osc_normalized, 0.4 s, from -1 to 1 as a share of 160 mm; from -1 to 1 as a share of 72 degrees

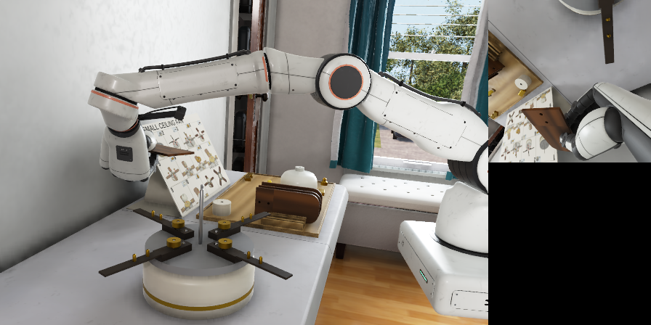R 802 -109 205, 10 -99 -7, 11 8 -99, 1, tips 22 54 176, 33 74 177, 9 77 176, -14 61 79, -31 59 72. Base. Camera 474 903 432, 9 -97 -23, -99 -10 5

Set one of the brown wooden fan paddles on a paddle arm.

[0.000, 0.010, 0.001, 0.000, 0.000, 0.000, 1.00, 0.000, 0.000, 0.000, 0.000, 0.000, 0.000, 0.000, 0.000, 0.000, 0.000, 0.000, 0.000, 0.000, 0.000, 0.000, 0.120, 0.598, 0.000]
